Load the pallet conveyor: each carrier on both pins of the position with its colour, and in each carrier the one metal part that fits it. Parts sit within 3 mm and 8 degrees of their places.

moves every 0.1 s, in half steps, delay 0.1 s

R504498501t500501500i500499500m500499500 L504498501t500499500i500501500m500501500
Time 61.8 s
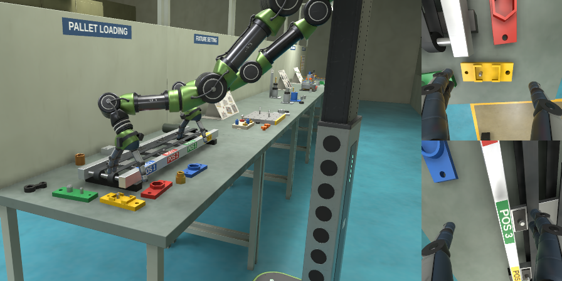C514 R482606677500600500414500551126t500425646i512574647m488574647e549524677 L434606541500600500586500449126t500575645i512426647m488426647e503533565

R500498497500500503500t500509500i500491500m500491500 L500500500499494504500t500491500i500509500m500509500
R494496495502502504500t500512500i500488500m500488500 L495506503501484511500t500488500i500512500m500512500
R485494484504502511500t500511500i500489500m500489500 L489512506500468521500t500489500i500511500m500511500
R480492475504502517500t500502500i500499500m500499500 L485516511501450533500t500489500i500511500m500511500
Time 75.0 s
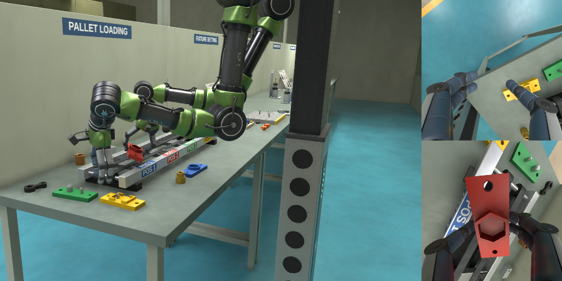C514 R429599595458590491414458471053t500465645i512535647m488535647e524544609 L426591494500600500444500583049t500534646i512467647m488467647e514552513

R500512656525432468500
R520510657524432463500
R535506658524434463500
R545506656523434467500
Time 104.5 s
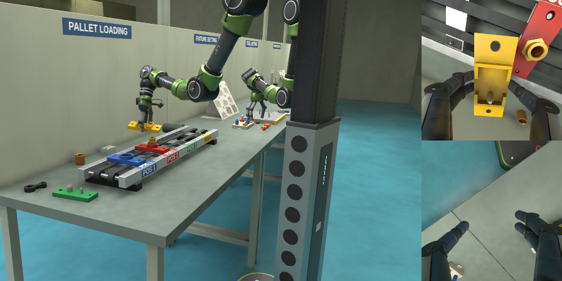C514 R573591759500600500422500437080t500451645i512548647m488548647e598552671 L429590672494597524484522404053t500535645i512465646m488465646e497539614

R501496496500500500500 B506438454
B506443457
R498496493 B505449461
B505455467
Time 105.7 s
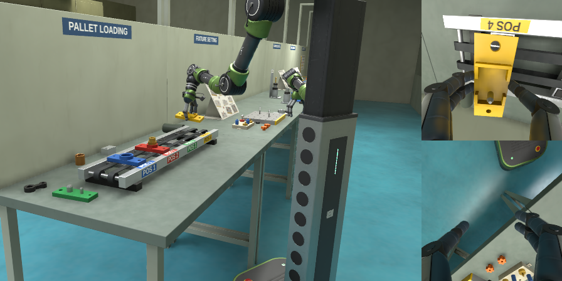C514 R634591792500600500410500457080t500451645i512548647m488548647e638552701 L474590740499597524462522410053t500535645i512465646m488465646e527539669

L504496501
hold
hold
hold
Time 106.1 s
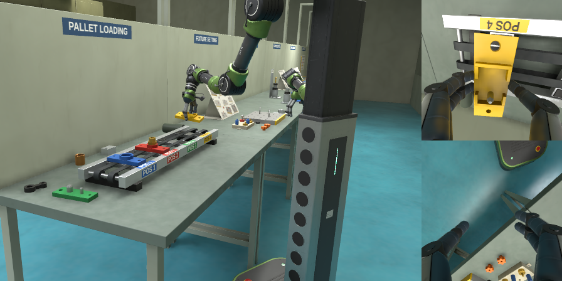C514 R634591792500600500410500457080t500451645i512548647m488548647e638552701 L474590740499597524462522410053t500535645i512465646m488465646e527539669

hold
L501498498
L514498515496502505500
L528498538489506509500
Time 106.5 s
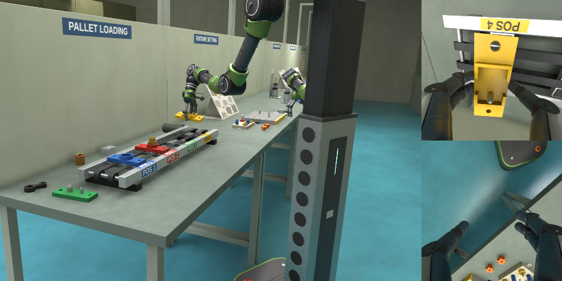C514 R634591792500600500410500457080t500451645i512548647m488548647e638552702 L474590740499597524462522410053t500535645i512465646m488465646e527539669

L556500570480510517500
L581500596473514522500
L607498609471520525500
L622498600470524522500
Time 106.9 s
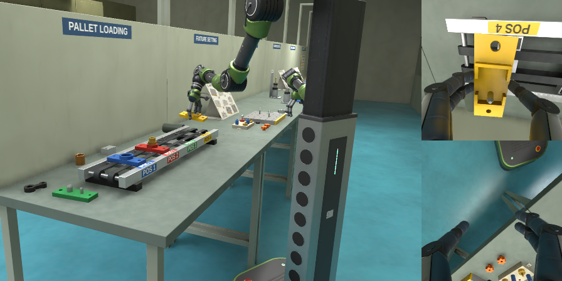C514 R633591792500600500410500457080t500451645i512548647m488548647e638552702 L479591747494598518458514410053t500535645i512465646m488465646e529535678

L624506568477526512500
L607518529480522501500
L553532488483506496500
L490542460481490497500
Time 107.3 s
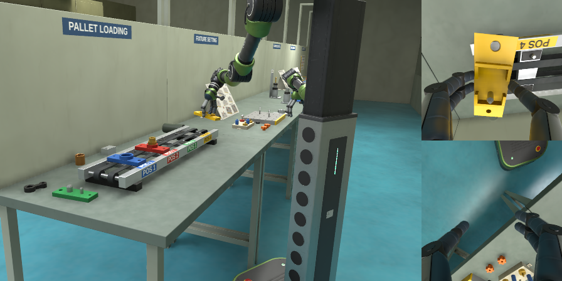C514 R634591792500600500410500457080t500451645i512548647m488548647e638552701 L501592763485599502445493417053t500535645i512465646m488465646e538526692

L426542439487476494500
L390540426495472490500
L375534415506472484500
L380532409514478481500
